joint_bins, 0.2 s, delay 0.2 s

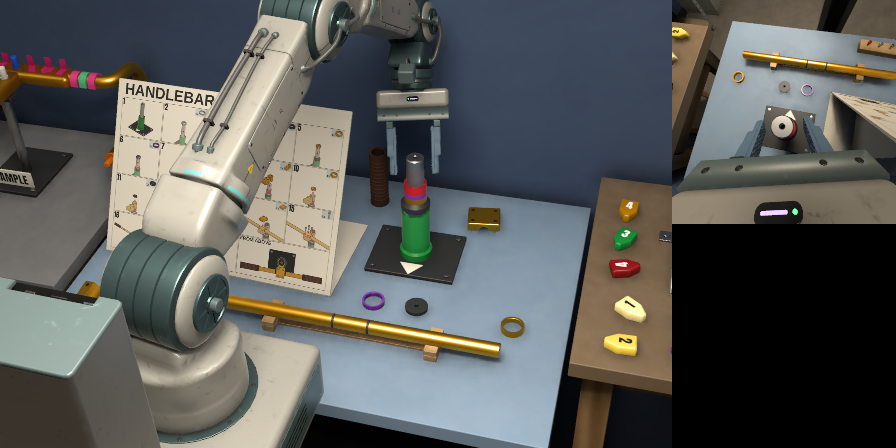R joints 8 60 -1 63 -13 86 -21, 603 -134 964, -50 -15 -85, -27 96 -1, 54. Torso joints 607. Base. Camera -603 -460 1860, 73 28 -63, 31 -95 -6

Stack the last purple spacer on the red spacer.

135 119 125 140 147 129 155 126 128 128 128 128
